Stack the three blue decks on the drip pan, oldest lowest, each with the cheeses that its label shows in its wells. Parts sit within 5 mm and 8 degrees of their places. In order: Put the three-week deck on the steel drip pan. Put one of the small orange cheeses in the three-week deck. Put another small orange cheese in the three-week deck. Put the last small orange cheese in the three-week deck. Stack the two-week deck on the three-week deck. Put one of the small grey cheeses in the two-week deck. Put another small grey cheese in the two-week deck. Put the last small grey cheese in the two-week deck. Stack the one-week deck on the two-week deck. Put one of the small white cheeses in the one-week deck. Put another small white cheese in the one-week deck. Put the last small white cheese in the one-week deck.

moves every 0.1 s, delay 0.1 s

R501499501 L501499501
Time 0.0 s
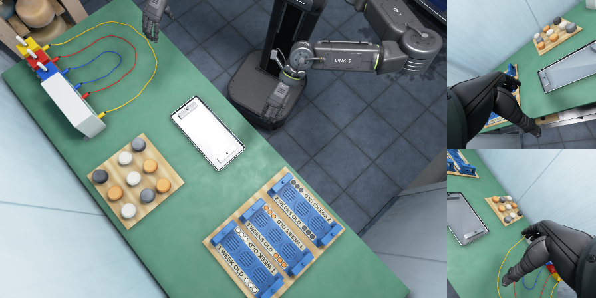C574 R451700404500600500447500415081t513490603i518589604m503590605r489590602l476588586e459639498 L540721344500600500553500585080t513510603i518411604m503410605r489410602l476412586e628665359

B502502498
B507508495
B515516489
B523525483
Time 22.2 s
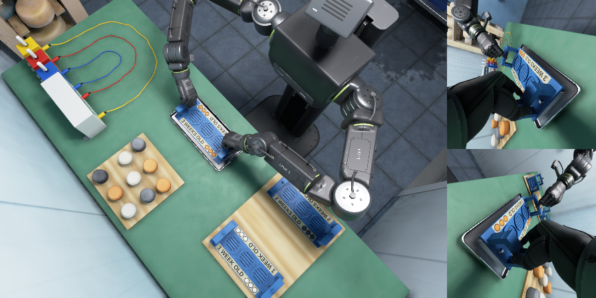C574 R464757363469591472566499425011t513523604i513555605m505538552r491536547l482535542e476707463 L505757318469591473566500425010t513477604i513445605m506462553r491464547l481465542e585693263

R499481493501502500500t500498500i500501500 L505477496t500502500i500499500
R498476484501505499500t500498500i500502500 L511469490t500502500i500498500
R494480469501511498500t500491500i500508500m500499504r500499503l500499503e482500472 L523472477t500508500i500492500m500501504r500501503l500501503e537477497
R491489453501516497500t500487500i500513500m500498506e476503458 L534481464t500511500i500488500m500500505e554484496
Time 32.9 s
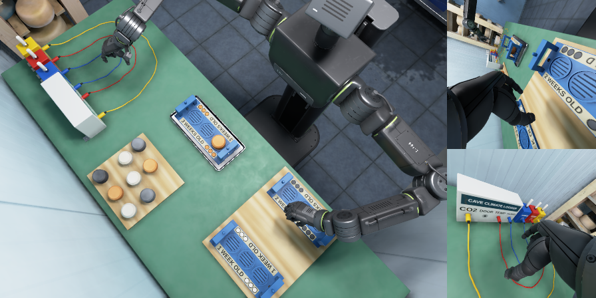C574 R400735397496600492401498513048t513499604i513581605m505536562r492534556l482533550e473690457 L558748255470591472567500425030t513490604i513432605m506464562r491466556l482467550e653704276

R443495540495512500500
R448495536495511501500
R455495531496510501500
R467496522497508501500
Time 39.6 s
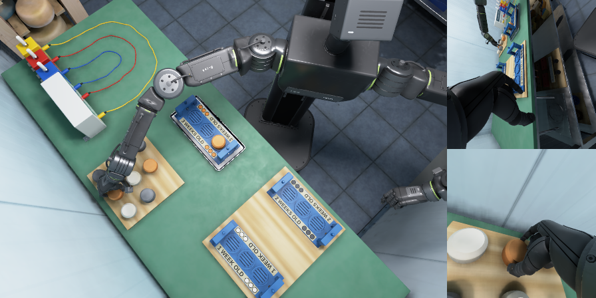C574 R400769279505598483405500469034t513508604i513571605m505536562r492534556l482533550e458703355 L644748266493591460598500481030t513490604i513432605m506464562r491466556l482467550e707704341

Rt500508500i500492500m500500498r500500497l500500498
Ri500493500m500500497
Rt500509500i500492500
R500500501m500500497r500500498l500500498
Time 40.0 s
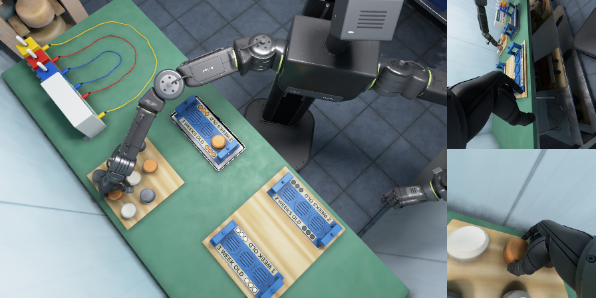C574 R400769279505598483405500469033t513508604i513570605m505537561r492534554l482533549e458704355 L644748266493591460598500481030t513490604i513432605m506464562r491466556l482467550e707704341

Rm500500497r500500498
Rr500500498l500500498
R500497501
R500493501m500500498r500500498l500501498
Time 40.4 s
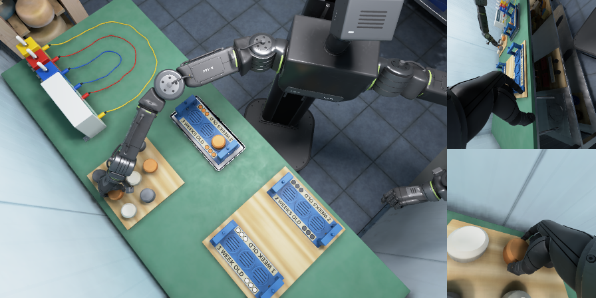C574 R400769279505598483405500469032t513509605i513570605m506537557r492534551l482533547e458704355 L644748266492591460598500481030t513490604i513432605m506464562r491466556l482467550e707704341

R502482501500499500500
R505469501
R516462502500496500500m500501499r499501499l500501499
R531463502500493500500
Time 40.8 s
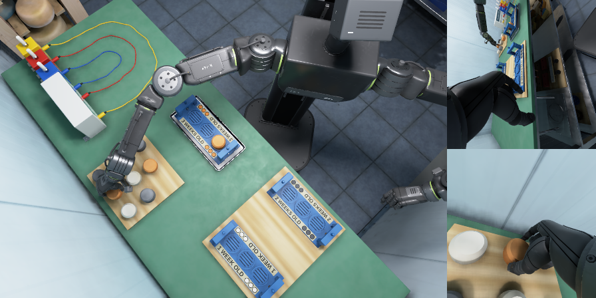C574 R400764279505598483405500468032t512509605i512570606m506537555r492534549l482534545e457702357 L644748266493591460598499481030t513490604i513432605m506464562r491466556l482467550e707704341

R547470503500489500500e492483532
R558479503500487500500
R565487503500485499500r500501499
R568491503500485499500
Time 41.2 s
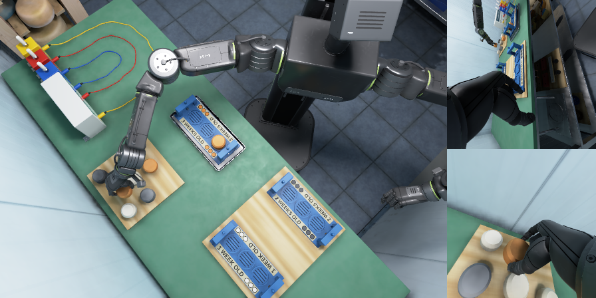C574 R415754279507599484410499457032t512509605i512570606m506538554r491535549l482535544e455696366 L644748266493591460598500481030t513490604i513432605m506464562r491466556l482467550e707704341

R569492503500484499500
R570492503500484499500
R570493504500484499500
R570493503500484499500e500497504
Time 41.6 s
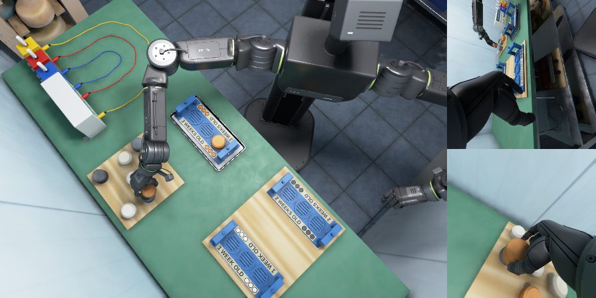C574 R437752279509599486418499442032t512509605i512570606m506538554r491535548l482535544e454697374 L644748266493591460598500481030t513490604i513432605m506464562r491466556l482467550e707704341

R569493503500484499500
R569492503501484499500
R569492503501484499500
R569493503501484499500
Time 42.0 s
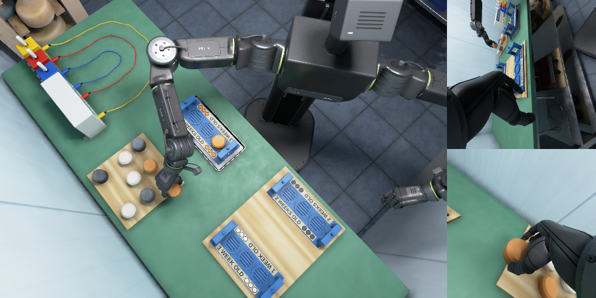C574 R457750279511599487428499430032t512509605i512570606m506538554r491535548l482535544e454696376 L644748266493591460598500481030t513490604i513432605m506464562r491466556l482467550e707704341

R569493503500484499500
R569493503500484499500e504490481
R569493503500484499500e505487478
R570493503500484499500e508485472
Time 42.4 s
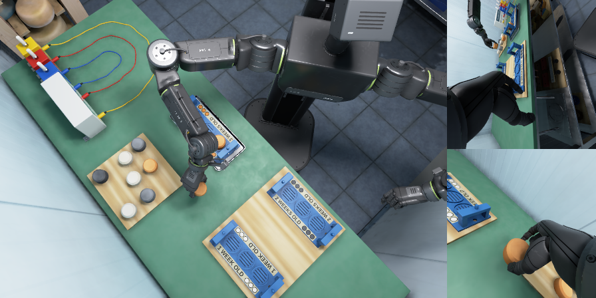C574 R482747280514599490443500418032t512509605i512570606m506538554r491535548l482535544e454694372 L644748266493591460598500481030t513490604i513432605m506464562r491466556l482467550e707704341

R569493503500484499500
R569493503500484499500
R569493504501484499500
R568493504501484500500e518484461
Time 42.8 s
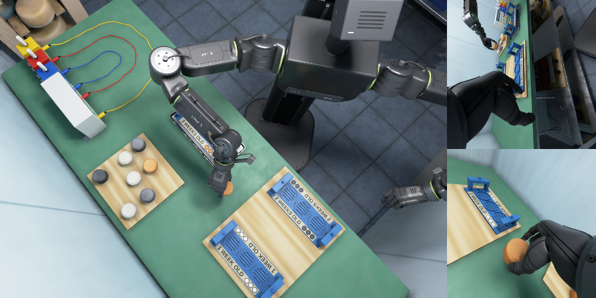C574 R505745280515599493459500409032t512509605i512570606m506538554r491535548l482535544e457690362 L644748266493591460598500481030t513490604i513432605m506464562r491466556l482467550e707704341

R564493503500485500500e519485462
R556494503500487499500e520486466
R545495503500489499500
R531496503500492499500t499507499i501492499
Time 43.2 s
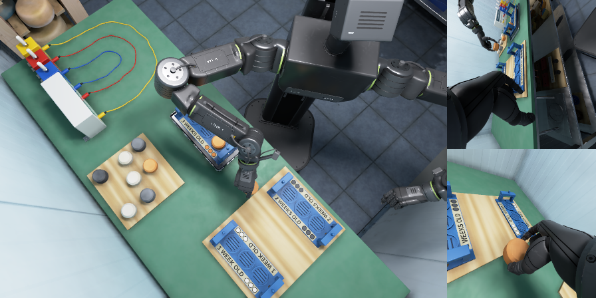C574 R525743280516599496474500403032t512509605i512570606m506538554r491535548l482535544e462685350 L645748266493591460598500481030t513490604i513432605m506464562r491466556l482467550e707704341

R519497502
hold
hold
hold
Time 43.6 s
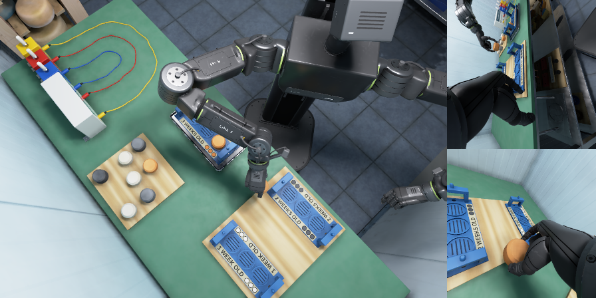C574 R532742281517599497479500402033t511508604i513569605m506538554r491535548l482535544e466683345 L645748266492591460598500481030t513490604i513432605m506464562r491466556l482467550e707704341

hold
hold
Rt501508500
R498500501
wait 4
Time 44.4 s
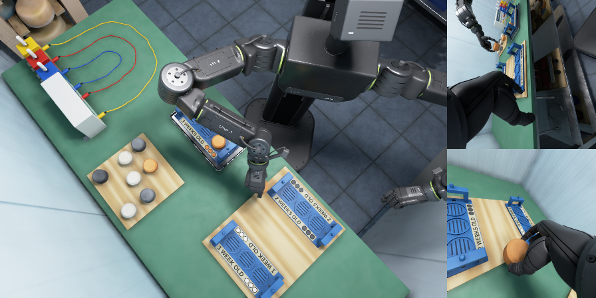C574 R532742280517598497480500402033t511508605i513569605m506538554r491535548l482535544e466683345 L645748266492591460598500481030t513490604i513432605m506464562r491466556l482467550e707704341

B500500497
Rt502508499i500493500 B499500488
B498501475
B496502461
B495502449
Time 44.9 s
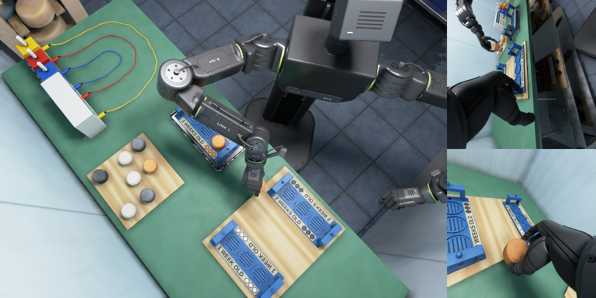C574 R528743283517598496476500403032t512509604i513570605m506538554r491535548l482535544e464683349 L641748265491591460597500478030t513490604i513432605m506464562r491466556l482467550e706704337

B494502439
B494503431
B493503425
B493503422
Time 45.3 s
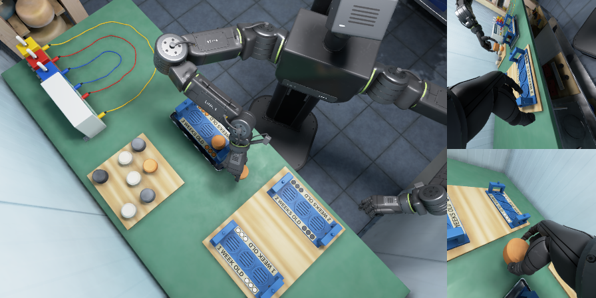C574 R513742296516598493460500408032t513509604i512570605m506538554r491535548l482535544e461683372 L621748259484591462592500461030t513490604i513432605m506464562r491466556l482467550e697704319

B492503421
B493503422
B493503426
B494503433
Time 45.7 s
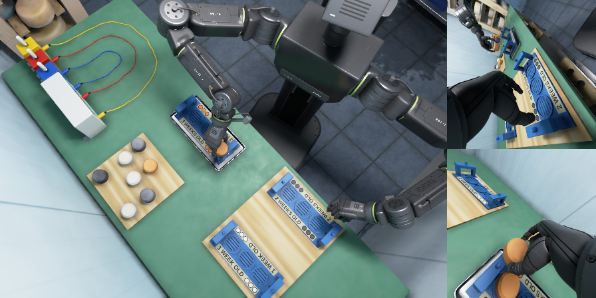C574 R496742317514598490441500420032t513509604i512570605m506538554r491535548l482535544e463683403 L592748257476591466581500442030t513490604i513432605m506464562r491466556l482467550e680704299

B494502442
B496502453
Rt499507500 B497501465
B498501478
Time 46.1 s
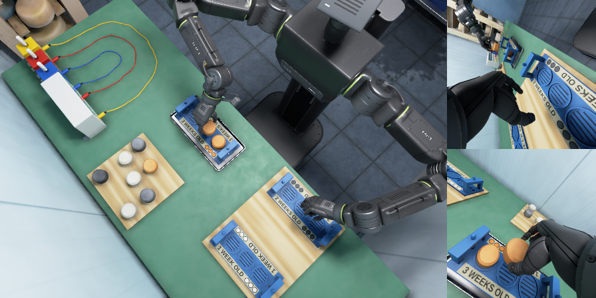C574 R486742336512598487428500431032t513509604i512570605m506538554r491535548l482535544e468683426 L571748260471591471570500428030t513490604i513432605m506464562r491466556l482467550e665704285

hold
hold
hold
hold
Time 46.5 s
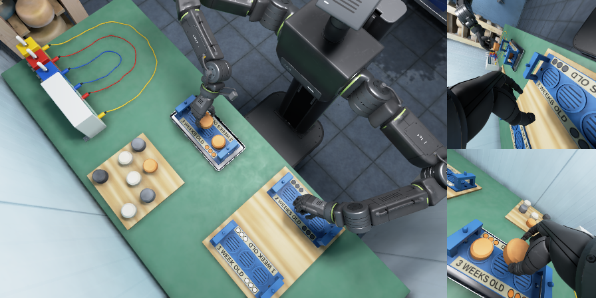C574 R485742340512598487425500434033t512509604i512570605m506538554r491535548l482535544e470683431 L566748261470591472567500426030t513490604i513432605m506464562r491466556l482467550e661704283

hold
R500503502
R500508502
R500518502
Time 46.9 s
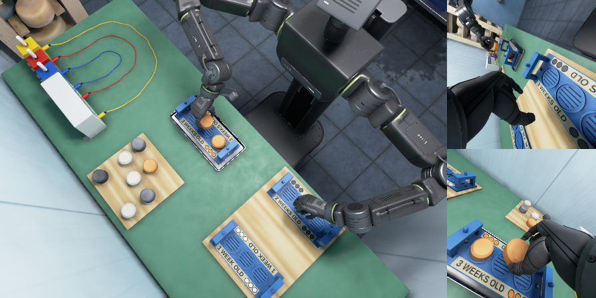C574 R485743340512598487425500434033t512509604i512570605m506538554r491535548l482535544e470683431 L567748261470591472567500426030t513490604i513432605m506464562r491466556l482467550e661704283

R500526501
R500532501
R500535502
R501534502e497517492
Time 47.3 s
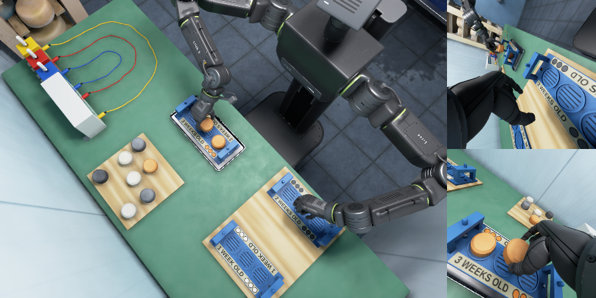C574 R484752340512598487425500434033t512509604i512570605m506538554r491535548l482535544e469687430 L567748261470591472567500426030t513490604i513432605m506464562r491466556l482467550e661704283

R501531502e497515494
R500525502e498513495
R500518502e499508495
R500510501t502508500e499504497
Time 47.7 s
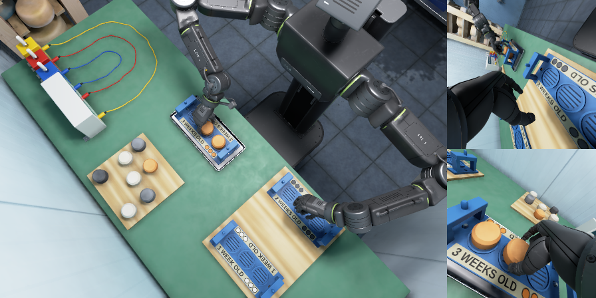C574 R484762340512598487425500434033t512509604i512570605m506538554r491535548l482535544e468693428 L567748261470591472567500426030t513490604i513432605m506464562r491466556l482467550e661704283

Re500503497
hold
hold
hold
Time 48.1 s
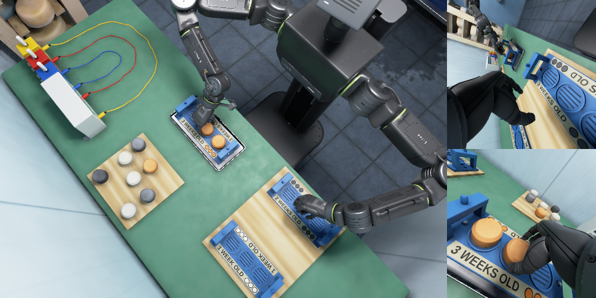C574 R484763340512598487425500434032t513509605i512570605m506538554r491535548l482535544e468694427 L567748261470591472567500426030t513490604i513432605m506464562r491466556l482467550e661704283

hold
R500499501t500504500i501496500
R500498501t499500500i500500501
R500494501t500499500i500501500
R500489501t500498500i500502500
R496481498500499501500t500498500i500502499
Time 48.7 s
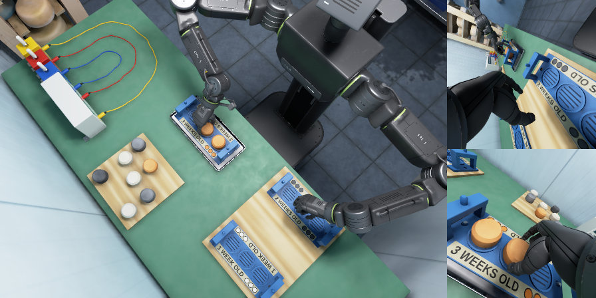C574 R484763340512598487425500434034t512507605i513571606m506538554r491535548l482535544e468694427 L567748261470591472567500426030t513490604i513432605m506464562r491466556l482467550e661704283

R490475493501497502500t500497500i500503500
R476477484503493504500t500492500i500508500m500499503r500499502l500500501e503482492
R464484475504490506500m500500505r500499504l500498504e502484486
R454492468505487508500m500500505r500499503e502488477
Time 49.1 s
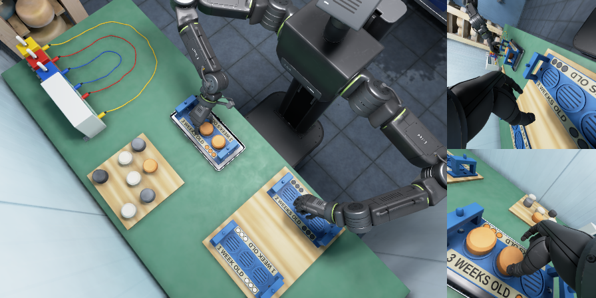C574 R481756338510599489427500432040t512504605i512575606m506537555r491535548l482535544e468690427 L567748261470591472567500426030t513490604i513432605m506464562r491466556l482467550e661704283

R449497464505486509500m500500505l500500502e502493471
R447501463506485510500i500501500r500500502l500500501e503496466
R446504463506485511500l501500501e504499462
R446505462505485511500
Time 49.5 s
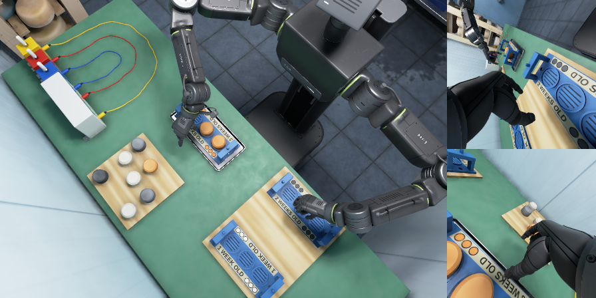C574 R465755327503600497438499421047t512498605i513580606m506537561r491534552l481534548e469687419 L566748261470591472567500426030t513490604i513432605m506464562r491466556l482467550e661704283

R446506462505485511500r500500502
R446506463505485510500l500500501
R448507464505485510500r500500502
R454508468505487509500
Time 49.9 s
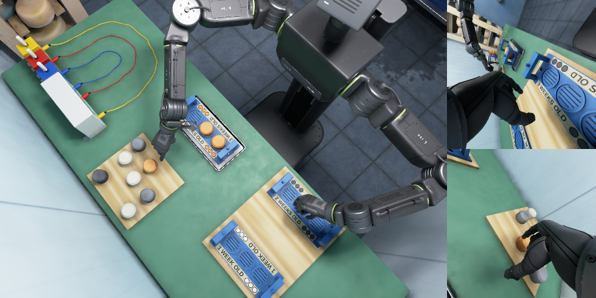C574 R447757315492600503453499412048t513498605i513581606m506537562r492534554l482533549e471689405 L567748261470591472567500426030t513490604i513432605m506464562r491466556l482467550e661704283

R461510474504489508500
R473511483502492506500
R484512491501495504500
R493509497
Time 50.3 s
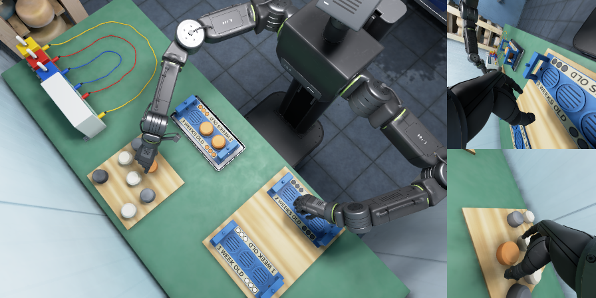C574 R432759305483598507466501406048t513498605i513581606m506537562r492534555l482533549e474698392 L567748261470591472567500426030t513490604i513432605m506464562r491466556l482467550e661704283

hold
hold
R500500501
hold
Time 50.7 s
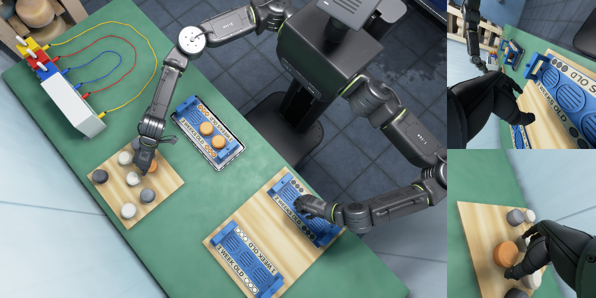C574 R430762304481598507468500405048t513498605i513581606m505537562r492534555l482533549e475700390 L567748261470591472567500426030t513490604i513432605m506464562r491466556l482467550e661704283

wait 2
R501503502t500504500i500496500
R501507502
R501514502500500501500t500504500i500496500
R500518502t500504500i500496500e503507496
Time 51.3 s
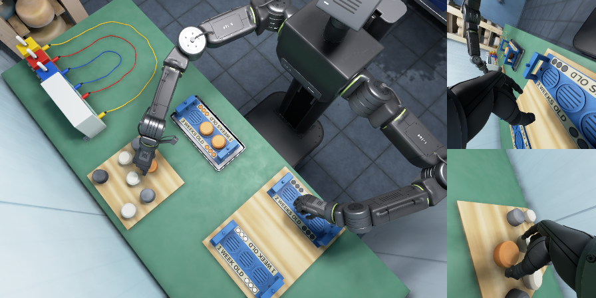C574 R430763304481598507468500405043t513501605i513577606m506537562r492534555l482533549e475701390 L567748261470591472567500426030t513490604i513432605m506464562r491466556l482467550e661704283

R500518502i500496500
R501515502t500503500i500496500
R501509501t500503500i500496500
R501504501t500503500i500496500
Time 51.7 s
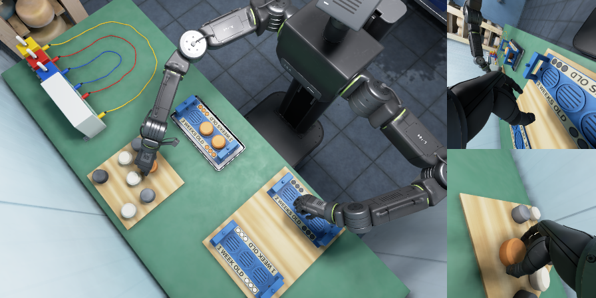C574 R430768304480598507468500405038t513505605i513573606m506537562r492534555l482533549e475703389 L567748261470591472567500426030t513490604i513432605m506464562r491466556l482467550e661704283

Rt500503500i500496500
Rt500499500i500496500
Rt500502500
Rt501507500i501493500m500500498r500500498l501500498
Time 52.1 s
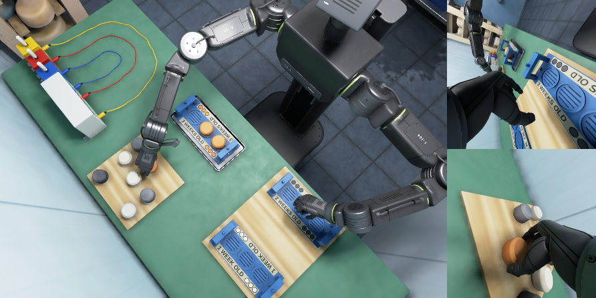C574 R430770304480598507468500405034t512507605i513570606m506537562r492534555l482533549e475704389 L567748261470591472567500426030t513490604i513432605m506464562r491466556l482467550e661704283

Rm500500497
Rt501509499i501493499r500500497
R501496502i500493499m500500497l500500498
R501491502r500500498
R503483505t500507500m500500497r500500498l500500498
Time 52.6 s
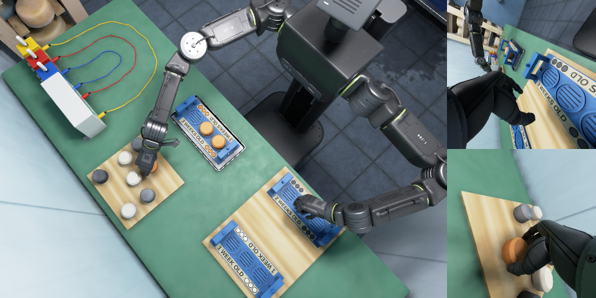C574 R430770304480598507468500405032t513508604i513569605m506537559r492534553l482533547e475704389 L567748261470591472567500426030t513490604i513432605m506464562r491466556l482467550e661704283

R508476511499501500500
R516473521500502500500m500500497r500500498l500501498
R527474534500503500500
R536477545500503500500e488462548
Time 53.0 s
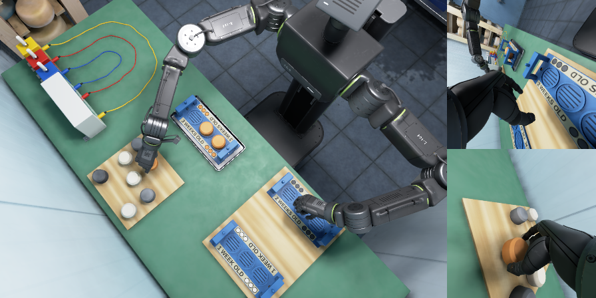C574 R433763307480598507467500406032t513508604i513568605m506537556r492534551l482534545e473698393 L567748261470591472567500426030t513490604i513432605m506464562r491466556l482467550e661704283

R542480552500503499500r500501499e490466553
R544481554500504499500e494470553
R544482555500504499500
R544483554501504499500
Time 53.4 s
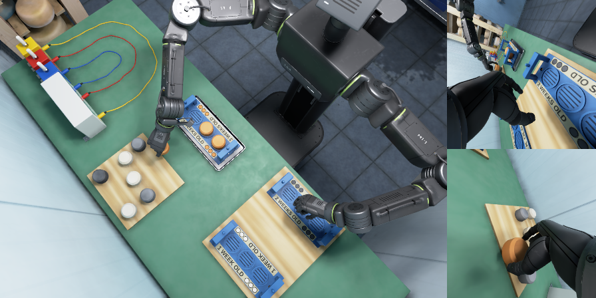C574 R445756321480598507463499407032t513508605i512568605m506537554r492534549l482534544e470686410 L567748261470591472567500426030t513490604i513432605m506464562r491466556l482467550e661704283

R544483554501504499500r500501499
R544484554501504499500
R543485553e502505551
R539494548501503499500e503508541
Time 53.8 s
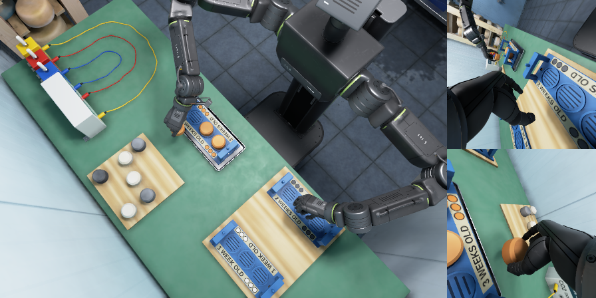C574 R458751336480598508459499409032t513508605i512568605m506537554r492535549l482534544e470682427 L567748261470591472567500426030t513490604i513432605m506464562r491466556l482467550e661704283

R531507540
R522519528501502500500
R513525517
R506527508
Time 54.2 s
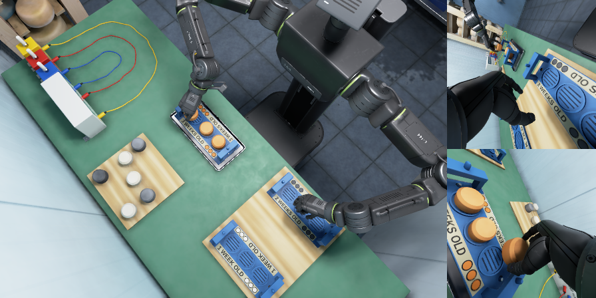C574 R471751352480598509457499410032t513508605i512568605m506537554r492536548l482534544e471686439 L567748261470591472567500426030t513490604i513432605m506464562r491466556l482467550e661704283

R502526504
R501524502500500499500
R501520501
R501514501
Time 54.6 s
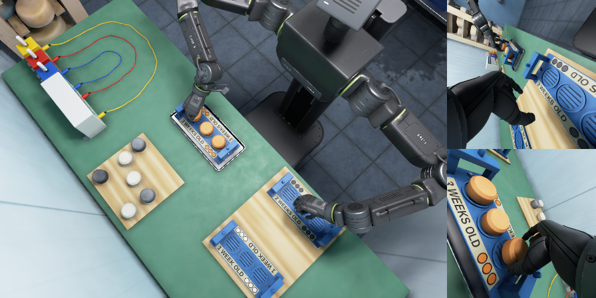C574 R472759354481598509456500410032t513508605i512568605m506537554r492536548l482534544e470690439 L566748261470591472567500426030t513490604i513432605m506464562r491466556l482467550e661704283

R501508501
hold
hold
hold
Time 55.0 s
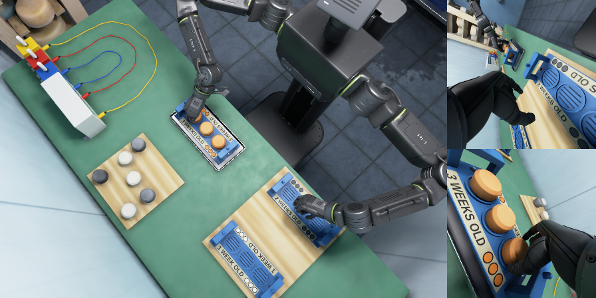C574 R472764354481598509456500410032t512508605i512568605m506537554r492536548l482534544e470692438 L567748261470591472567500426030t513490604i513432605m506464562r491466556l482467550e661704283

R500499501t500504500i501496500
R500498501t501500500i500499500
R500495501t500499500i500501500
R500490501t500498500i500502500
R500481501t500498500i500502500e502488504
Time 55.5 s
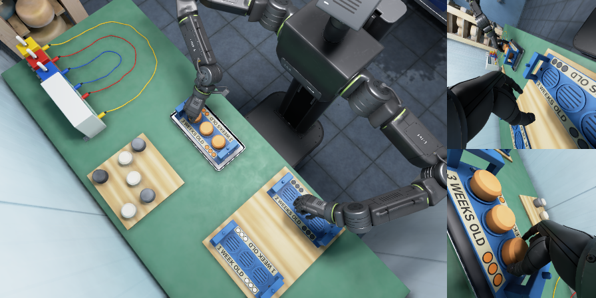C574 R472763354481598509456500410034t513506605i513570605m506537554r492536548l482534544e470692438 L566748261470591472567500426030t513490604i513432605m506464562r491466556l482467550e661704283

R501474501t500497500i500503500
R501475501t500494500i500508500m500500503r500499502l500499502
R501481501t500495500i500507500m500500505r500498503l500499503
R500489501t500497500m500500505r500499506
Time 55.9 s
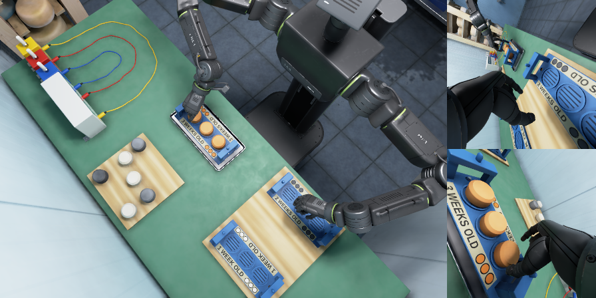C574 R473756354481598509456500410041t512502605i513575605m506537556r492535549l482534545e471689440 L567748261470591472567500426030t513490604i513432605m506464562r491466556l482467550e661704283

Rm500500505l500500503
Rl500500501
Rr500500502l500500501
Rm500500501l500500501
Rl501499502
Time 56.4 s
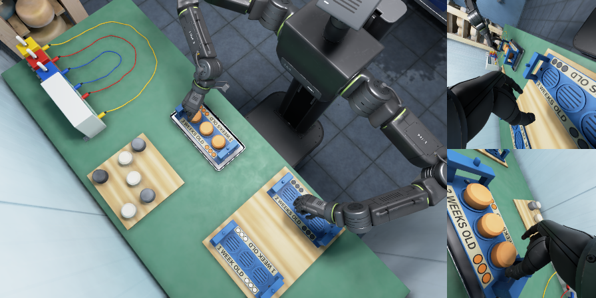C574 R472754354481598509456500410044t513500605i513578605m506537562r492534555l482533549e471687440 L566748261470591472567500426030t513490604i513432605m506464562r491466556l482467550e661704283

R503499500500500501500t500505500i500495500 L501499501
R506499497500498501500t500510500 L502499500
R513497492500495502500t500504500i500495500 L503499499499500501500
R521496485499492504500t500503500i500495500 L505500498
R532494478499488506500t500502500i500495500e497491469 L508500496498500502500
